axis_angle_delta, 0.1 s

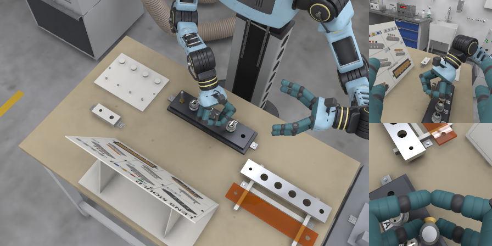R 446 148 116, 31 57 -76, 88 -47 1, 0, tips 19 -6 109, 19 7 109, -19 12 110, -19 -14 110. L 405 298 319, 35 -93 -13, -92 -36 14, 112, tips 19 66 131, 19 -66 131, -19 -66 131, -19 66 131. Base. Camera 992 407 1201, -39 -29 -87, -60 80 1

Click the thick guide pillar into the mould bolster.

right position: -3.0 5.6 -1.2; rotation: 0.13 0.09 0.99 3.0; thumb: 0.0 0.2 -0.1; index: 0.0 -0.1 -0.1; middle: 0.0 -0.4 -0.2; ring: 0.0 0.4 -0.2
left position: 0.0 0.0 0.0; rotation: 0.60 -0.80 -0.02 0.1
base: 0.0 0.0 0.0
